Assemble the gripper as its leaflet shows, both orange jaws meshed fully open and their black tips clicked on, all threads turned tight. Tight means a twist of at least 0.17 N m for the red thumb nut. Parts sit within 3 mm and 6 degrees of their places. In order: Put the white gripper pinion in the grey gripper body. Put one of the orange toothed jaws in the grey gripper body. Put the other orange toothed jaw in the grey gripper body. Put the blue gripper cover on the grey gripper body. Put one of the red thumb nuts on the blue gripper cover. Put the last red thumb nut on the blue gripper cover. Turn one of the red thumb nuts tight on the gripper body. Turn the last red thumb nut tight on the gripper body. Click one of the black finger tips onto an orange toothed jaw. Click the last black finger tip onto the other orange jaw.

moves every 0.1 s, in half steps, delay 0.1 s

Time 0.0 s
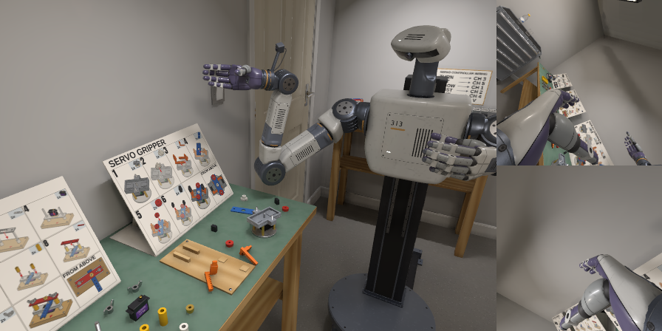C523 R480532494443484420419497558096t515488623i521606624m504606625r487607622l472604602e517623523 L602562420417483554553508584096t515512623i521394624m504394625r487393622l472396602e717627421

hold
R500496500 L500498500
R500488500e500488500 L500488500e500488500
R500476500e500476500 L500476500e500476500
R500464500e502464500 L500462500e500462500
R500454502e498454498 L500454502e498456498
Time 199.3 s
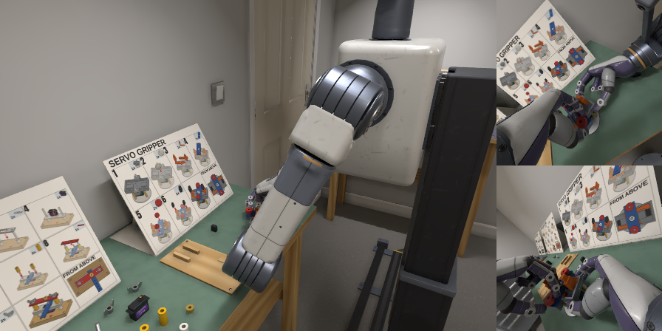C523 R509638477485526405401501516047t515515624i524577625m506577625r490543556l478542551e601582548 L516631464500600500583500444020t515471624i524437625m506436625r491460566l479461559e501608378

L498500500500550500500t501493498i499502499m500503499r500500498l500499498
L500500500500588500500t501488496i499505498m500505498r500500497l501500497e416442447
L498500500500612500500t500488496l501499497
L498500498500616498500t499487496i500507498m500505498r500500497l501499498
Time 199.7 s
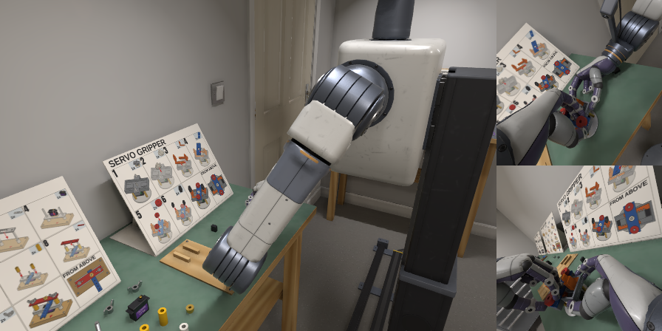C523 R509638477485526405401501516047t515515624i524577625m506577625r490543556l478542551e601582548 L516631464499600500554500416017t516469624i523437625m506438625r491460563l479461557e492603373

L500500500500618498500t499488497r500500497l501500498
L500500500500618498500l500500498
L500498500502616498500r499500497l500500498
L498498500501610496500
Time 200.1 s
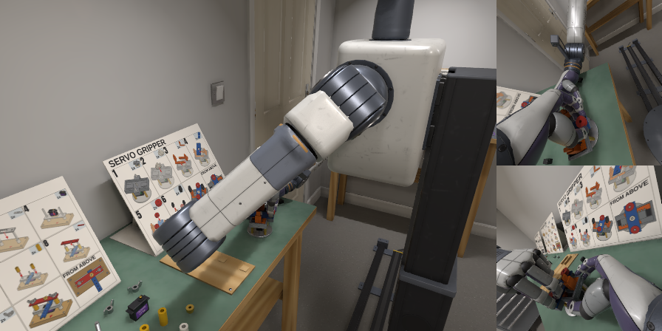C523 R509638477485526405401501516047t515515624i524577625m506577625r490543556l478542551e601582548 L516632464498600499478499402017t515469624i524438625m506438624r491460560l479460554e474585367

L498498500499604496500i499505499r500499497l500499498e438406563
L498498502500602498500
L500500502500606498500
L502500502500612498500i499507498r499499499l500499499
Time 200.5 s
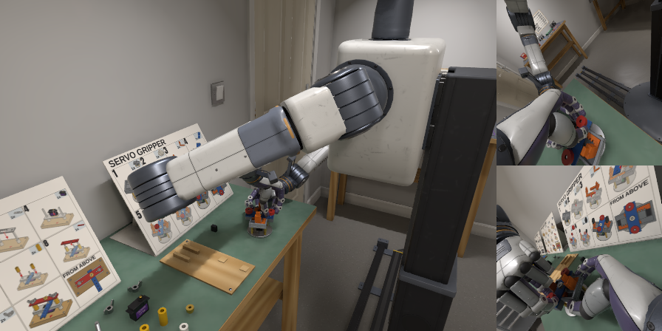C523 R509638477485526405401501516047t515515624i524577625m506577625r490543556l478542551e601582548 L515632464499600500420499440017t515469624i524437625m506438625r490459557l479459552e462568378

L502498502500616498500
L500498502500618498500
L502498502498620498500i499506498r500499499e517490613
L502498500498620500500
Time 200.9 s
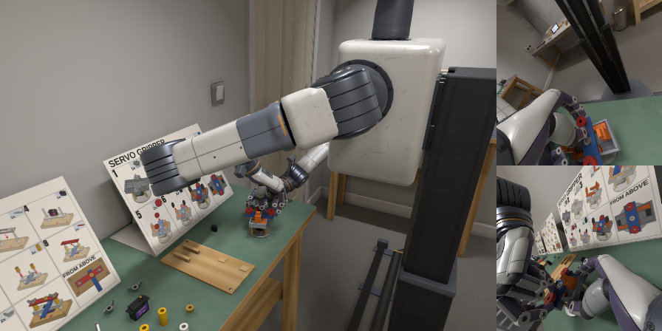C523 R509638477485526405401501516047t515515624i524577625m506577625r490543556l478542551e601582548 L515632464500600501401500513016t515469624i524438625m506438625r490458557l478458551e461565395

L502498500498620500500
L502498500498618500500e534478604
L502498500498596500500t500494498i499503499m500503499
L500498500498556500500t500499500i500500501m500499500
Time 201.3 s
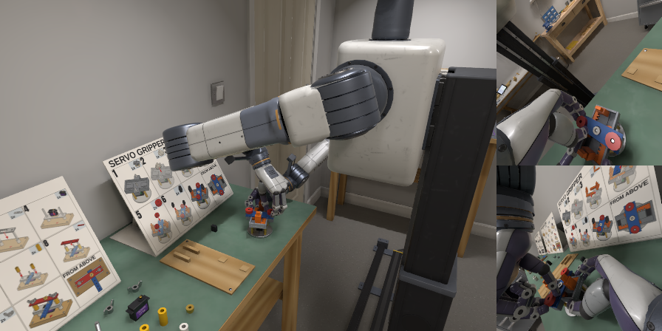C523 R509638477485526405401501516047t515515624i524577625m506577625r490543556l478542551e601582548 L515631464500600501440500580017t515469624i524438625m506438625r490458556l478458551e466562416

L502494500498514500500t500502500i500498500m500498500
L500488500500482500500t500503500i500496500m500496500
L500486498500450500500
L500492498500420500500i500498500e473508438
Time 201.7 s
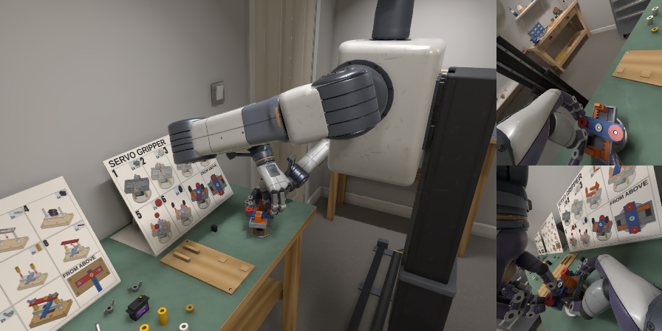C523 R509638477485526405401501516047t515515624i524577625m506577625r490543556l478542551e601582548 L515630464500600500445500584023t515472624i524435625m506435625r490458556l478458551e468561420

L500498498500398500500t500501500m500498500r500500503l500501501e470512418
L500500500500390500500i500499500r500501504l501503503
L500500500500390500500t500501500r500503505l501502505
L500500500502390500500r500501505l500501503e481508396
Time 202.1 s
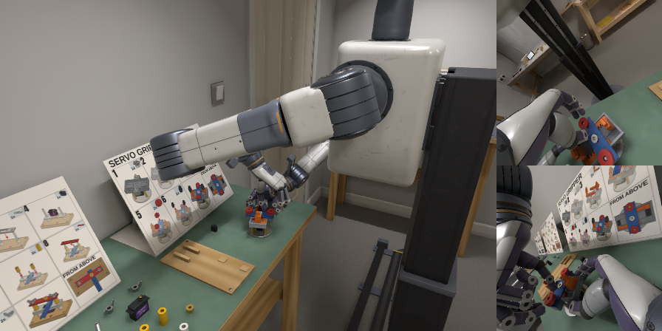C523 R509638477485526405401501516047t515515624i524577625m506577625r490543556l478542551e601582548 L516629464499600499405500531026t515473624i524433625m506433625r490459559l479460553e463563406

L500500500502390500500r500500504l500500502
L500500500502388500500r500499503l500500502
L500500500502390500500r500500502e503514406
L502500500502392500500r500500502l500500502e529556404
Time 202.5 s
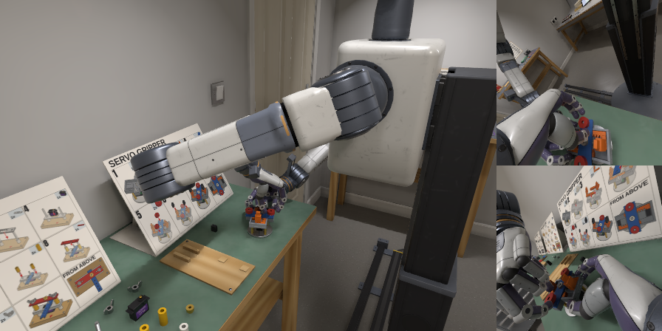C523 R509638477485526405401501516047t515515624i524577625m506577625r490543556l478542551e601582548 L515629464499600499409499458026t515474624i524433625m506433625r490459564l478461557e460564387

L504500499502392500500e559598403
Rt502514499m500494499 L502500498502388500500l501500502
L500500498502386502500
L498500502503388504500
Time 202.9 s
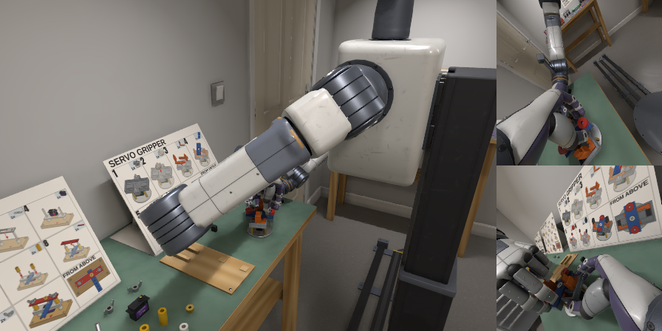C523 R509638477485526405401501516047t515515624i524577625m506577625r490543556l478542551e600582548 L516629464501600499461499408027t515474624i524432625m506433625r490459566l479461559e468578369

L501500504500390502500
Rt501513498i499493499m500495499 L501498504500388502500
Rt501512498 L500498502500388502500
L500498500501388504500
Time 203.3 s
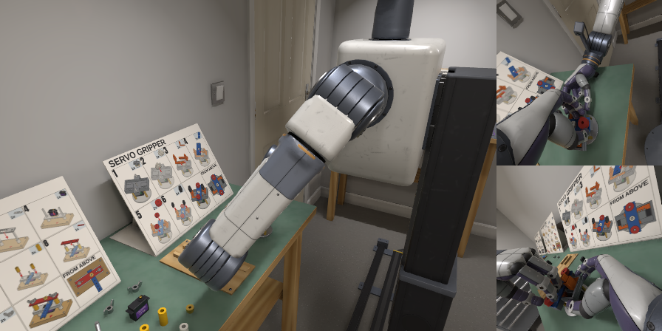C523 R509638477485526405401501516047t515515625i524577625m506577625r490543556l478542551e600582548 L516630464501600499534499406027t515474624i524432625m506433625r490459566l479461560e484595367

Rt501511499m501496499 L500498500501410504500
Rt501512499m501495499 L502500500500450502500
Rt501513498
hold
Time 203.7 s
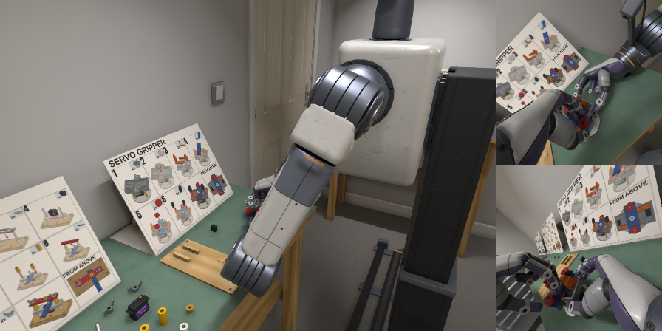C523 R509638477485526405401501516047t515515625i524577625m506577625r490543556l478542551e601582548 L516629464501600501575500434027t515474624i524432625m506433625r490459566l479461560e500607375

hold
L500508500498484502500
L500514500498472500500t500496500i500504500m500504500
L502512500500478500500
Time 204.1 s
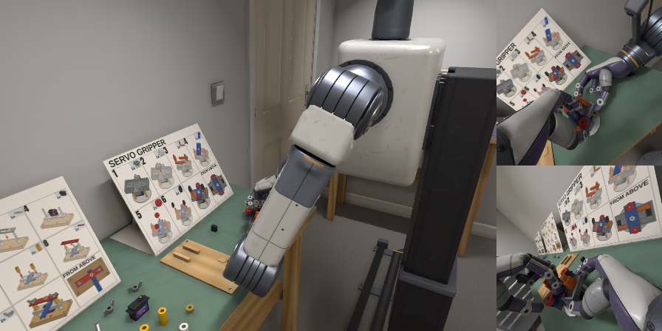C523 R509638477485526405401501516047t515515624i524577625m506577625r490543556l478542551e601582548 L515630464500600500579500439026t515474624i524433625m506433625r490459566l479461560e501608376

L500506500500494500500t500496500i500505500
L500502498500504500500t500501500i501500500m500499500
L500500498500514500500t500495499i500502500m500501500r500500499l500500499e479490493
L500500500500550500500t501490498i499504499m500504499r500500497l500500497
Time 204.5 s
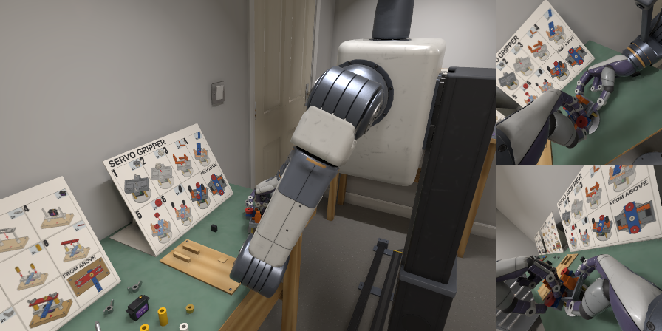C523 R509638477485526405401501516047t515515624i524577625m506577625r490543556l478542551e601582548 L516632464500600500582500442020t515471624i524436625m506435625r490459566l479461560e504610377

L500500500500588500500t500493498i499503499m500503499
L498500500500610500500t500496499r500500497l501500497e395422441
L498500498500618500500t499495498r500500497l501499498
L500500500500618498500t500493498i499503499m500503499l501499498
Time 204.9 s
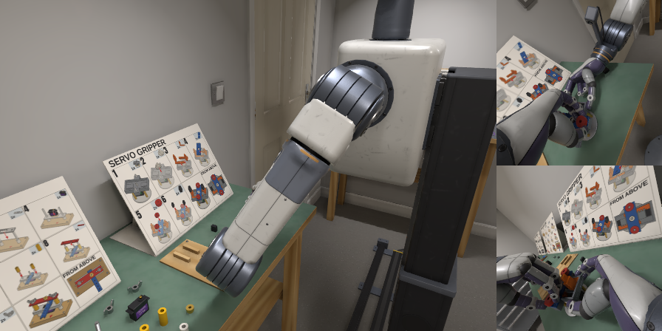C523 R509638477485526405401501516047t515515624i524577625m506577625r490543556l478542551e601582548 L516632464499600499537500407017t516469624i524437625m506437624r490459562l479461556e490601369

L500500500502618498500t499491498i499504499r500500497l500500498
L500498500501614496500t499490498i499505499m500504499l500500498
L498498500501610496500t500489497m500505499r500499497l500500498
L498498500500608498500m500505498l500499498e435414562
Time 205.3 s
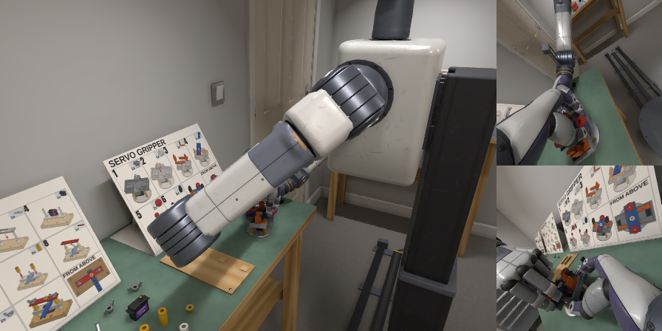C523 R509638477485526405401501516047t515515624i524577625m506577625r490543556l478542551e601582548 L516632463499600499461499408016t516468624i523437625m506436625r490460559l479460553e472582367

L498498502500608498500t500488496i500507498m500507497r500499498
L500498502500610498500l500499499
L500498502500614498500m500507498r499499498l500499499
L502498502500618498500
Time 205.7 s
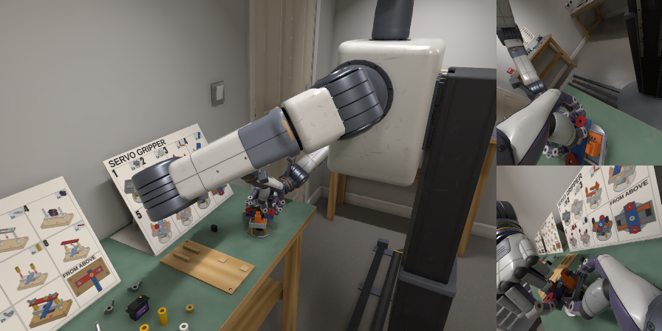C523 R509638477485526405401501516047t515515624i524577625m506577625r490543556l478542551e601582548 L515632464499600500409499458016t516468624i524438625m506437625r490458557l479459552e462569380

L502498502500618498500
L502498502498618498500e515486613
L502498500498620498500
L502498500498618500500
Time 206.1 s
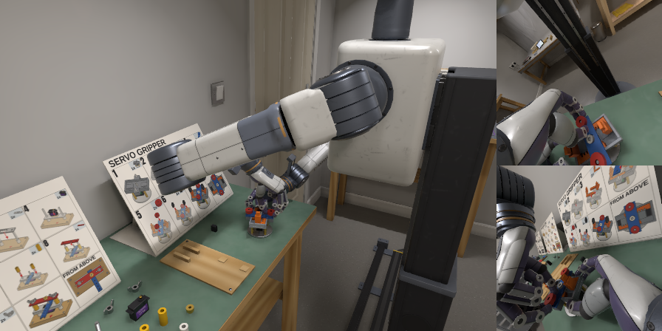C523 R509638477485526405401501516047t515515624i524577625m506577625r490543556l478542551e601582548 L515632464500600500406500535016t516468624i524439625m506437625r490458556l478458551e463567400

L502498500498620500500t499488497i499505499r500499500e530472607
L502498500498594500500t499494499i499502500m500503499e524466585
L502498500498552500500t500500499i500499500m500499500r500501500
L500494500498510500500t500502500i500497500m500497500r500501500
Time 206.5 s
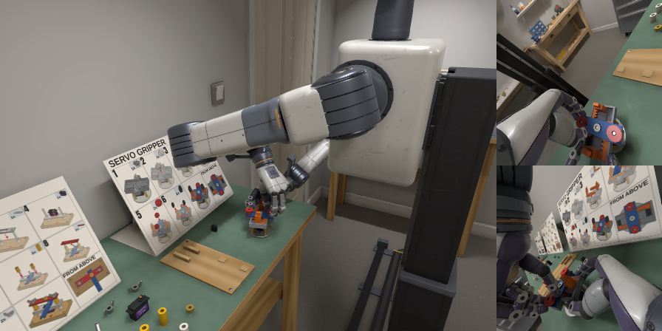C523 R509638477485526405401501516047t516515624i524577625m506577625r490543556l478542551e601582548 L515632464500600500450500587017t516469624i524438625m506437625r490457556l478458551e468562419

L500488498500480500500t500503500i500496500m500496500
L500486500500448500500t500502500
L502492500500418500500e473508436
L500498500500398500500t500501500i500498500m500499500r500500503l500500502e470512416
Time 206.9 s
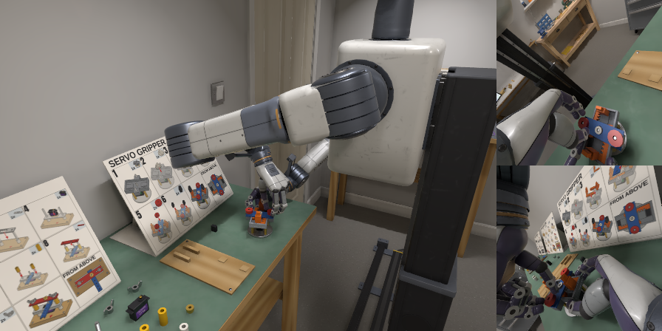C523 R509638477485526405401501516047t515515624i524577625m506577625r490543556l478542551e601582548 L516630464500600500434500575024t516472624i524434625m506433625r490458556l478458551e467562418

Rt500514498m499494498 L498500498500392500500r500501504l500501503
L498500498500388500500t499501500m500499500r500501507l501503504
L500500498502388500500i500499500l501502505e482508393
Rt501514498 L500500500502390500500r500500504l500500503
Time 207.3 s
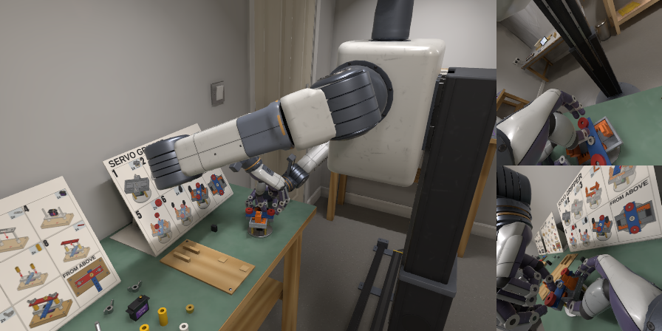C523 R509638477485526405401501516047t515515624i524577625m505577625r490543556l478542551e601582548 L515630464500600499401500511026t515473624i524433625m506432625r490460562l479461555e462564400

Rt501515498i499492499m501494499 L500500500502390500500t500501500r500500502l500500503
L500500500502392500500r500500502
L504500499502392500500e523544409
L504500499502394500500l501500501e546578413
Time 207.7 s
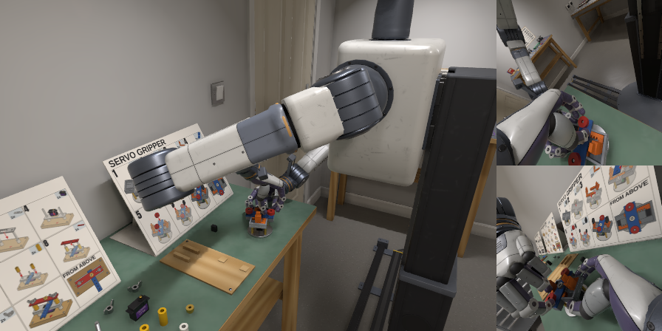C523 R509638477485526405401501516047t515515624i524577625m506577625r490543556l478542551e600582548 L515630464500600499419499441027t515474624i524432625m506432625r490460565l478461558e460565382

L502500500502396502500
L498500500502392502500
L498498502502390502500
L500500502500388502500
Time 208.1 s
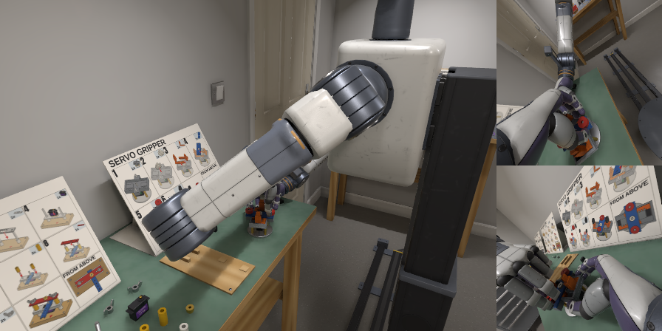C523 R509638477485526405401501516047t515515624i524577625m506577625r490543556l478542551e601582548 L515630464501600499477499403027t515474624i524432625m506432625r490459566l479461559e470580368

L500498502500390502500
L500498502500388502500
L500498500501388504500
L502498500501408504500
